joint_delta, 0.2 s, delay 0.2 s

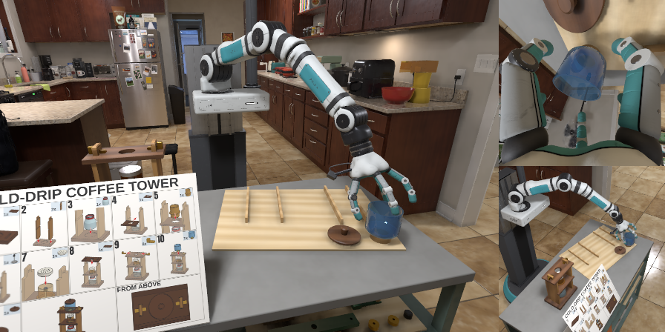R joints -26 67 61 0 23 -72, 782 357 104, 43 21 -88, -18 97 15, 139, tips 0 -76 147, 74 -24 147, 46 63 147, -46 64 147, -75 -25 147. Torso joints 776. Base. Camera 1380 -133 502, -91 19 -37, 21 98 -2

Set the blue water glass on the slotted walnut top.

R501551437498510503487t500502500i492503500m495493500r505493500l508503500 B500500500
